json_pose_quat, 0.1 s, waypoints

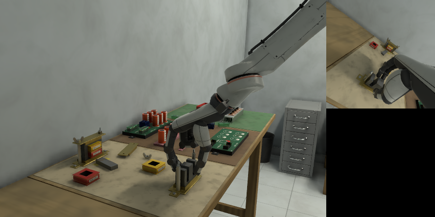R 574 198 55, 2 2 -100, 100 -3 2, 39, tips 21 36 177, 34 96 178, 9 97 178, -14 57 89, -31 57 80. Camera 278 922 409, 44 -87 -23, -89 -46 1
{"arm": {"position": [0.574, 0.198, 0.055], "rotation": [0.003, -0.718, -0.696, -0.015], "gripper": 0.039, "thumb": [0.021, 0.036, 0.177], "index": [0.034, 0.096, 0.178], "middle": [0.009, 0.097, 0.178], "ring": [-0.014, 0.057, 0.089], "little": [-0.031, 0.057, 0.080]}}

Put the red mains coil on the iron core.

{"arm": {"position": [0.574, 0.198, 0.063], "thumb": [0.021, 0.035, 0.177], "ring": [-0.014, 0.057, 0.093], "little": [-0.030, 0.056, 0.083]}}
